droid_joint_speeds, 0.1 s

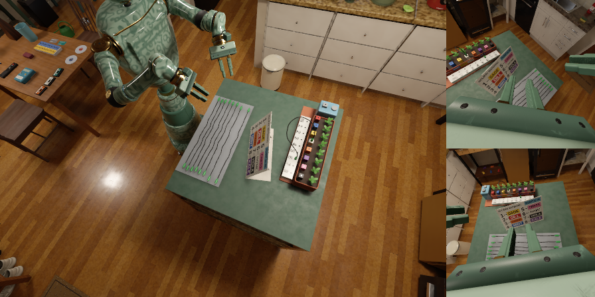R joints 86 37 -55 84 93 -95 48, 632 -213 1392, 67 24 -70, 35 -94 1, 22. L joints 87 -7 -38 50 75 -92 27, 653 -64 1397, 54 -48 -69, -66 -75 0, 22. Torso joints 518. Base. Camera 1066 -617 2093, -30 31 -90, 83 55 -9

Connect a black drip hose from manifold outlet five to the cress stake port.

[0.00, 0.00, 0.00, -0.02, 0.00, 0.01, -0.02, 0.80, 0.01, -0.01, 0.00, -0.04, -0.01, 0.02, -0.02, 0.80, 0.000, 0.021, -0.246, 0.21]
